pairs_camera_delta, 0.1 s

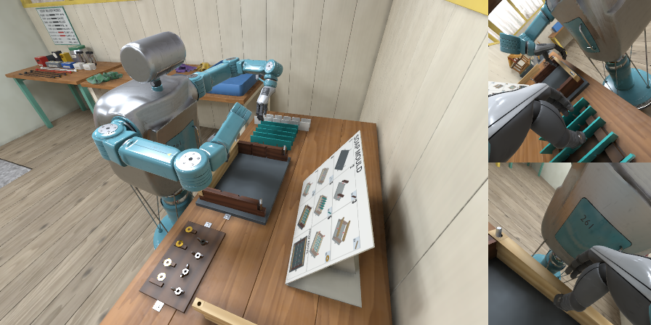R -102 -19 931, 9 80 59, -92 -16 36, 45, tips 15 17 124, 21 77 126, 4 77 125. L 94 -238 1132, 6 75 66, 42 -62 66, 45, tips 15 -17 125, 21 -76 125, 4 -77 125. Base. Camera 660, -7 -78 -63

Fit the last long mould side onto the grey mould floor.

R: position x=+4 y=-6 z=-39 rotation rx=+0.5 ry=+8.9 rz=+8.0 grip=+1 thumb thumb_x=+0 thumb_y=+0 thumb_z=+0 index index_x=+0 index_y=+0 index_z=+0 middle middle_x=+0 middle_y=+0 middle_z=+0 | L: position x=+0 y=+0 z=+0 grip=-1 thumb thumb_x=+0 thumb_y=+0 thumb_z=+0 index index_x=+0 index_y=+0 index_z=+0 middle middle_x=+0 middle_y=+0 middle_z=+0 | base forward=+0 left=+0 turn_left=+0.0
